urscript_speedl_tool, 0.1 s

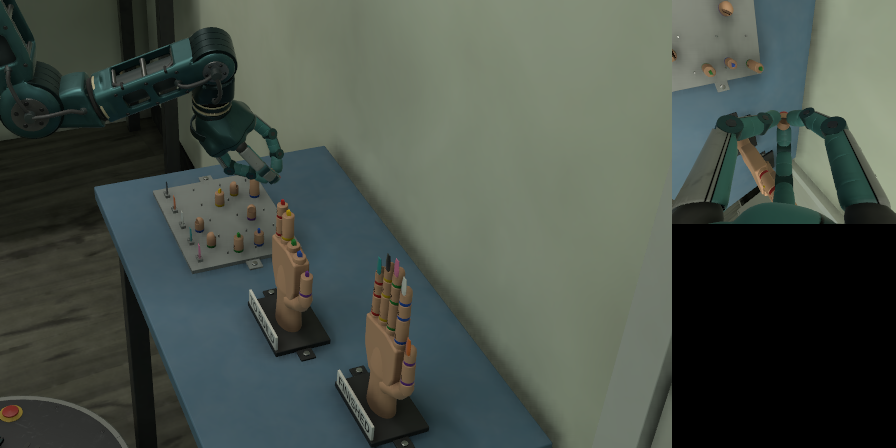R -61 910 1405, 60 79 13, 79 -58 -19, 8, tips 0 -13 151, 11 6 151, -9 5 150. Base. Camera 1088, 3 58 81, 100 -5 0

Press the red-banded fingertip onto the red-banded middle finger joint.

speedl(in_tool([-0.077, 0.065, -0.049, -0.36, -0.16, -1.84]), a=5)
rq_move(168)
set_thumb([0.000, 0.000, 0.000])
set_index([0.000, 0.000, 0.000])
set_middle([0.000, 0.000, 0.000])
set_base([0.000, 0.000, 0.00])
